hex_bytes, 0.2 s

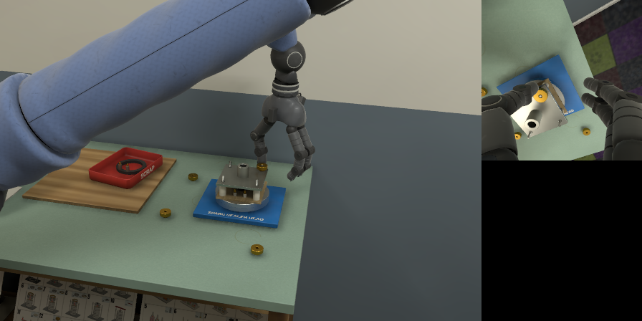R 112 513 1068, 0 100 0, 76 0 -65, 78, tips 0 -53 177, 15 47 178, -15 48 178. Base. Camera 620, 2 43 90, 100 -4 0

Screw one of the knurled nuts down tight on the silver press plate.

8038EC80480080080083A80080D801800800800800800800800800800
